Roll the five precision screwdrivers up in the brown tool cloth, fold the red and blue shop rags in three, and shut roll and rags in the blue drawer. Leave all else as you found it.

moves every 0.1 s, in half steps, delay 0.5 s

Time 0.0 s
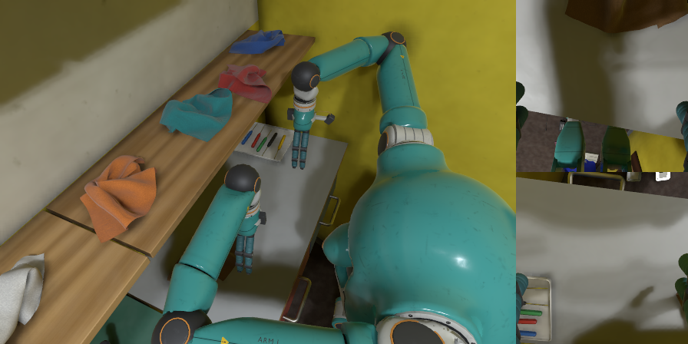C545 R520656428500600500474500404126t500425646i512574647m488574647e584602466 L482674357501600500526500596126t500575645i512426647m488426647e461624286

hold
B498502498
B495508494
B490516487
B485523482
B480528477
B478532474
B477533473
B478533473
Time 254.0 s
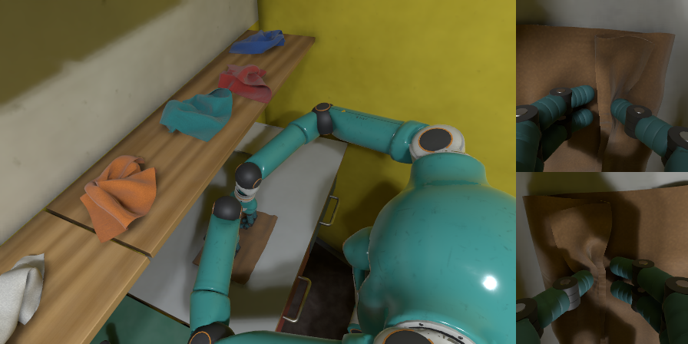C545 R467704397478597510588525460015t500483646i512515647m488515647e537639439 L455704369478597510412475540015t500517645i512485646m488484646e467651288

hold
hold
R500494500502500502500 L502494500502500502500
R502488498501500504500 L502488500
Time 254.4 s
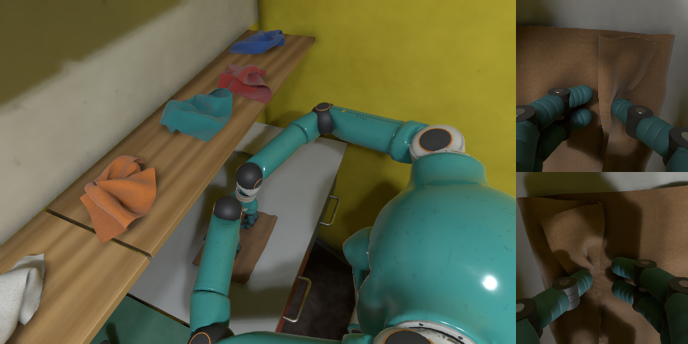C545 R468704397478597510588525460016t500483646i512516646m488516647e538639440 L456704369478597510412475540017t500517645i512484646m488484646e467651288

R502480498503500507500 L502482498503500507500
R504476499503500509500 L502478498503500509500
R504474501505500509500 L503474496503500509500
R502476500505500507500 L502476498503500507500
R502482498503500505500 L502482498503500505500
R502488498501500504500 L502486500503500505500
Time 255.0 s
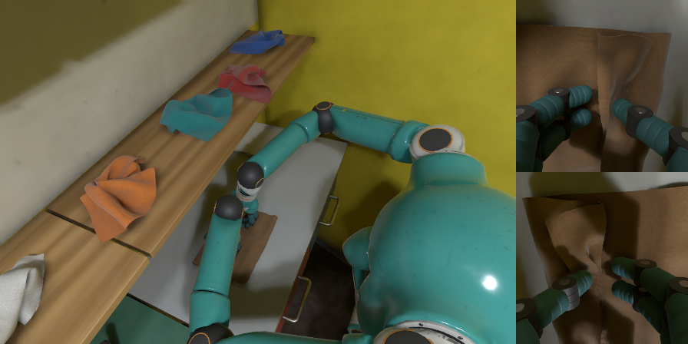C545 R468702397476596511588527460016t500483646i512516646m488516647e538639440 L456702369476596511412474540017t500517645i512484646m488484646e466651288

hold
R500498500
hold
hold
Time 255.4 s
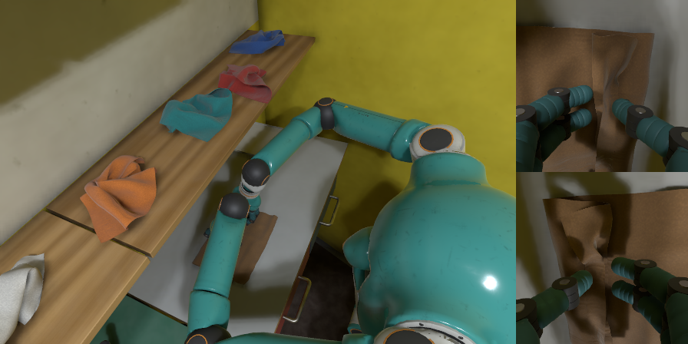C545 R468697397470594514586533461016t500483646i512516646m488516647e539637441 L456697368470595513414468539017t500517645i512484646m488484646e466649287

R508500499499500496500t500492500i500508500m500508500 L505500495497500495500t500509500i500491500m500491500
R516502499495500491500t500486500i500513500m500514500 L512502488495500491500t500513500i500486500m500487500
R525502498494500487500t500488500i500512500 L517502482494500487500i500488500
R531504497492500485500 L520504479492500485500t500506500m500493500
R533504495492500485500 L522504479493500483500
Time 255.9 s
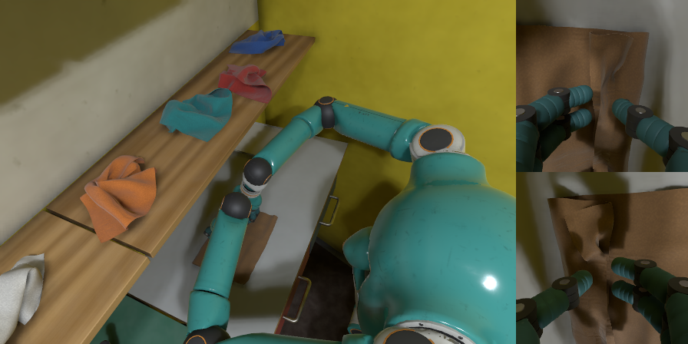C545 R469696397469594514585534461016t500483646i512516646m488516647e539636442 L456696368469594514415466539017t500517645i512484646m488484646e465648286

R535506495493500483500 L524506477493500483500
R535508493493500483500 L524508477493500483500
R535510493493500483500 L526510478491500482500
R536512492493500483500 L528512478491500482500
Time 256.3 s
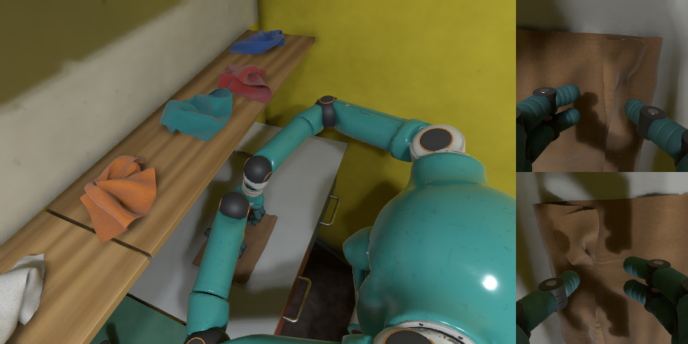C545 R473696396475596511588527460040t500471646i512528647m488528647e540636442 L459696366476596511412473540040t500529645i512472646m488472646e465648286

R536512492493500483500 L530512478492500485500
R529512495494500487500 L523512481494500487500
R519508495495500491500 L516508488495500491500
R511504498497500493500 L509504495
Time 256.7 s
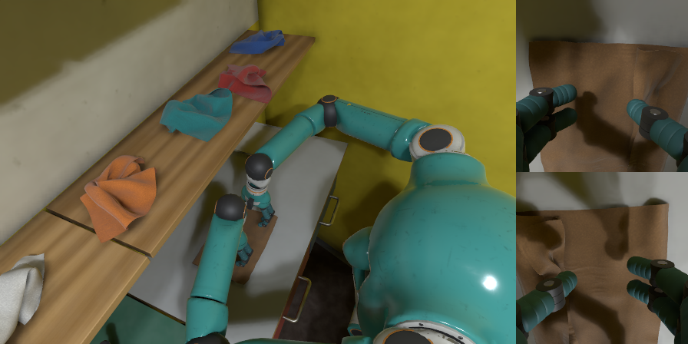C545 R481698395487599506590514459043t500469646i512530647m488530647e541636444 L465698361488599506410487541043t500530645i512470646m488471647e465649284

hold
L500500500
hold
hold
